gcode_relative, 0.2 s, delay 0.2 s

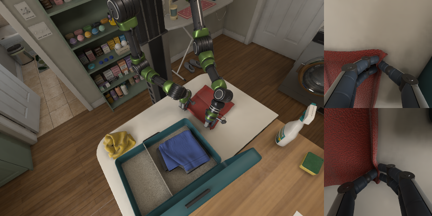R 402 -125 19, 0 0 -100, 10 -100 0, 0, tips 0 -9 146, 12 7 147, -12 7 148. L 606 -109 20, 0 0 -100, 8 -100 0, 0, tips 0 9 146, 12 -6 147, -12 -8 147. Base. Camera 872 -543 895, -53 27 -81, 60 79 -13

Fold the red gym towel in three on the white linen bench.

T1 G91 G1 X-0.9 Y9.1 Z9.8 A0.2 B0.0 C0.0 S0.0
T2 G91 G1 X-0.7 Y8.1 Z9.2
